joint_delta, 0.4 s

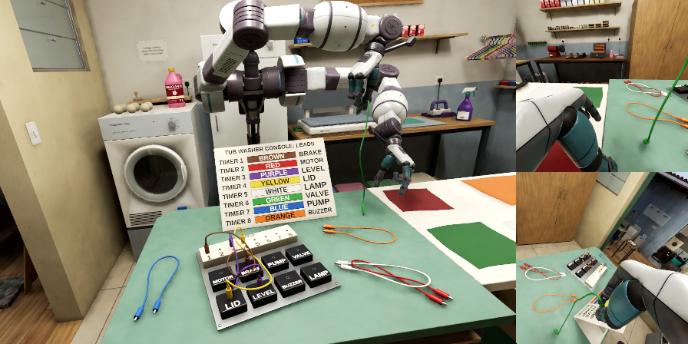R joints 136 -18 -97 76 104 -115 153, 536 317 394, 0 0 -100, 42 -91 0, 0, tips 20 46 153, 24 73 155, 9 56 79. L joints 113 99 -123 125 34 -24 89, 537 447 83, 24 -44 -87, -93 -37 -7, 58, tips 21 -3 153, 21 -107 154, 9 -54 93. Torso joints 511. Base. Camera 1442 -127 536, -93 8 -35, 11 99 -7

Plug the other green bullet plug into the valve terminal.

Rt503520493i503479492m500500500 L471470503460494622427475t500482500i501518500m500500500 B500500500
